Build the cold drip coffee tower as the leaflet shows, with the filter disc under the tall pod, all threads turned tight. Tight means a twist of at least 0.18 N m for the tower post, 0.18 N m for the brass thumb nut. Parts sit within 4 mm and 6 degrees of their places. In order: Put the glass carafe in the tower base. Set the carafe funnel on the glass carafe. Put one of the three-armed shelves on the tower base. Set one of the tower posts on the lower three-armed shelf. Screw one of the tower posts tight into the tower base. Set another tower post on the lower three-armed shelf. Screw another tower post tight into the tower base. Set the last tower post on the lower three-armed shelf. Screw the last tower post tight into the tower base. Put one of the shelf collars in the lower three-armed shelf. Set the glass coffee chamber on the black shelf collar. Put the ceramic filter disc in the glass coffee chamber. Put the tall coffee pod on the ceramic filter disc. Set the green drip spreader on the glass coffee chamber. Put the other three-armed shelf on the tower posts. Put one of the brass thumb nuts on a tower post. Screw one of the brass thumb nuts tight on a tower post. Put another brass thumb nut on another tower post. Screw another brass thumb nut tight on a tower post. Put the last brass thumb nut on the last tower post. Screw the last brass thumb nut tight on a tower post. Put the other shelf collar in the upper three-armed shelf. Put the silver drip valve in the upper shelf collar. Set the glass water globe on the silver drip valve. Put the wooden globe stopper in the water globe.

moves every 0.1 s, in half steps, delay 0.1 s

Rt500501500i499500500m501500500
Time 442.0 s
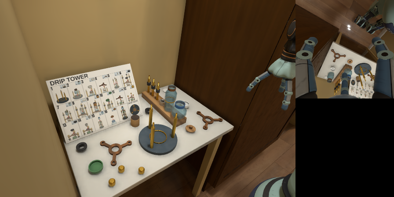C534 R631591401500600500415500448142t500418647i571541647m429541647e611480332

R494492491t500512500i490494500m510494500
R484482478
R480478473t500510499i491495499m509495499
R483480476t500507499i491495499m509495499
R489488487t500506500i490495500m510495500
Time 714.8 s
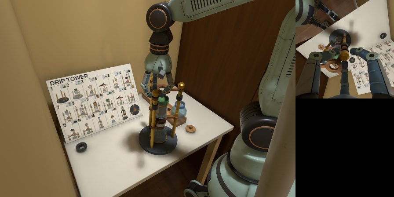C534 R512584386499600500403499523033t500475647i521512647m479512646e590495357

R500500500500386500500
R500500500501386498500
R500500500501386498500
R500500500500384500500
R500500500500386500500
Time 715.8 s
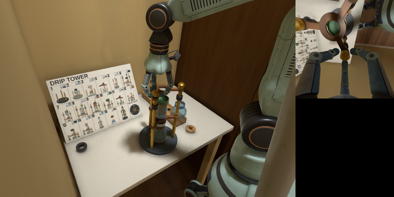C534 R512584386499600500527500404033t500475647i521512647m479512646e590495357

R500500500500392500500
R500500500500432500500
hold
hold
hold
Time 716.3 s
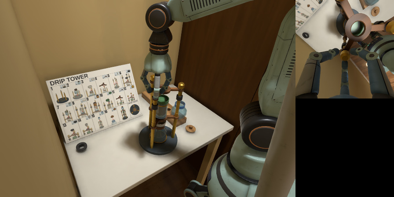C534 R512584386500600500585500448033t500475647i521512647m479512646e590495357

R500500500500504500500t500505500i495498500m504498500
R500500500500510500500
R500500500500516500500t500505500i495498500m504498500
R500500500500520500500t500505500i495497500m504497500
R500500500500530500500t500505500i499500500m504497500
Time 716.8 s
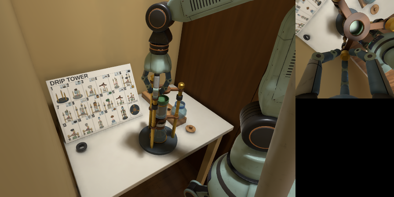C534 R512584386500600500581500442025t500480647i518510647m482511647e590495357

R500500500500546500500t500501500i498499499m501499500
R500500500500574500500t500505497i491496495m507496496
R500502500500600500500t500509495i486493493m511493493
R500500500500610500500t500510495i485493493m512492493
R500500500500614500500t500511495i484492492m512492493
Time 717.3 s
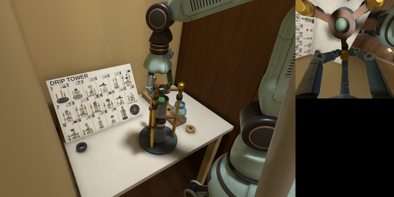C534 R512584386499600500536500407021t500482646i517509647m485510646e590495357

R500500500500616500500t500512494i483492491m514491492
R500500500500614500500i483491491m515491492
R498500499500612500500
R498498499500612500500
R498500499500614500500
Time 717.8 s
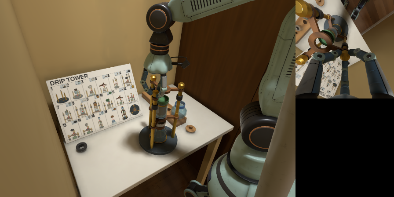C534 R513584386499600500435499424020t500482646i516509646m485509646e590495357

R500500500500614500500
R500498500500614500500
R498500499500612500500
R498500499500612500500
R500498500499612502500
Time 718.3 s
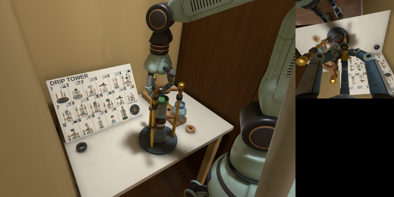C534 R513584386500600500403500523020t500482646i516508646m485509646e590495357

R500500500499614502500
R498500499500612500500
R498498499500612500500
R500500500500612500500
R500500500500614500500
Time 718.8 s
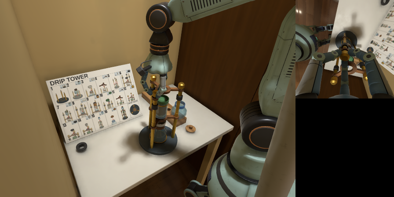C534 R513584386499600500483500599020t500482646i516509646m484509646e590495357

R500500500500614500500
R500500500500612500500
R500498500500614500500
R500500500500614500500
R500500500500614500500
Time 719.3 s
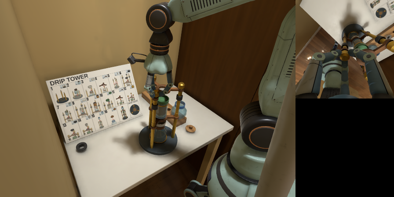C534 R513584386500600500572501570020t500482646i516509646m484509646e590495357

R500498500500614500500
R500500500500604500500
R500500500500564500500
R500498500500522500500
Rt500511495i486494493m513493493
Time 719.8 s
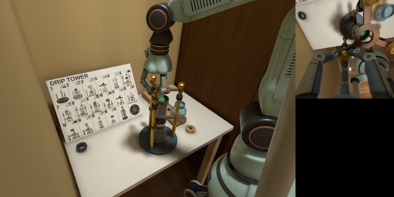C534 R513584386499600500599501485020t500482646i516509646m484509646e590495357

Rt500509496i489495495m510494494
Rt500507497i491496496m508495496
R500500500500496500500t500502499i497498499m503498499
R500500500500490500500t500499500i501500500m499500500
R500500500500478500500t500497500i503501500m498502500
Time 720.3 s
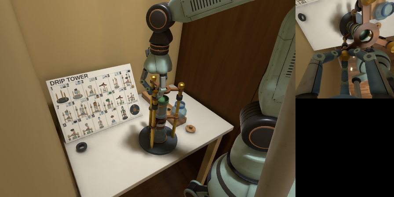C534 R513584386499600500599501485022t500482646i516509647m483509646e590495357

R500500500500462500500t500496500i503501500m497502500
R500500500500430500500
R500500500500398500500i502501500m498501500
R500500500500388500500t500499500i501501500m499501500
R500500500500384500500i501501500
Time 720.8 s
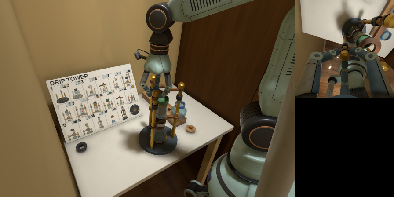C534 R513584386500600500588501547029t500477646i520511647m480511646e590495357

R500500500500384500500
R500500500500384500500
R500500500500384500500
R500500500500386500500
R500500500500386500500
